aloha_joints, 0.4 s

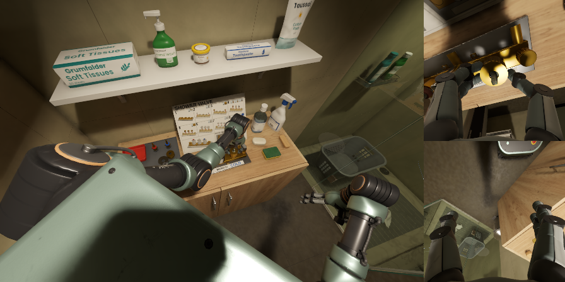R joints 10 4 103 4 -114 -89, 462 -258 1013, 0 0 -100, 0 100 0, 126, tips 0 -75 146, 12 74 147, -12 74 147. L joints 31 -6 56 -5 -87 120, 576 178 920, 0 0 -100, 44 -90 0, 39, tips 0 29 145, 12 -27 146, -12 -27 146. Torso joints 909. Base. Head 32 54. Camera 117 38 1661, 50 31 -81, 53 -85 0
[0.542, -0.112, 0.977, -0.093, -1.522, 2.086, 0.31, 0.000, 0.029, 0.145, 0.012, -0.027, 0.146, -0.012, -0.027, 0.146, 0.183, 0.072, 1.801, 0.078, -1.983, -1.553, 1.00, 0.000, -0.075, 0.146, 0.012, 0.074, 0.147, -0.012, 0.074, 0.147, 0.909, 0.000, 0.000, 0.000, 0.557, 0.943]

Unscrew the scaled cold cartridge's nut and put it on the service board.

[0.524, -0.121, 1.151, -0.102, -1.677, 2.070, 0.20, 0.000, 0.007, 0.138, 0.012, -0.010, 0.141, -0.012, -0.010, 0.141, 0.183, 0.072, 1.801, 0.078, -1.983, -1.553, 1.00, 0.000, -0.075, 0.146, 0.012, 0.074, 0.147, -0.012, 0.074, 0.147, 0.909, 0.000, 0.000, -0.001, 0.557, 0.943]
